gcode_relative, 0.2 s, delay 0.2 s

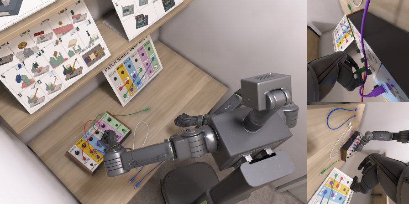R 335 124 980, 88 32 -36, -33 94 3, 12, tips 14 22 90, 14 57 92, 6 37 62, -9 33 56, -18 33 50. L 392 544 893, 61 70 -37, -76 65 -4, 1, tips 14 -29 90, 15 -47 92, 5 -38 52, -8 -36 47, -19 -36 42. Base. Camera -187 516 2187, 46 -21 -86, -32 -95 6

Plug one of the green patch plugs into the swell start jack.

T1 G91 G1 X-0.2 Y-0.4 Z0.1 A0.0 B0.0 C0.0 S12.5
T2 G91 G1 X-0.2 Y-0.2 Z-0.7 A0.0 B0.0 C0.0 S0.0
T2 M100 (thumb) 0.5 -2.0 -1.1
T2 M100 (index) 0.4 1.9 -0.9
T2 M100 (middle) 0.0 0.0 1.1
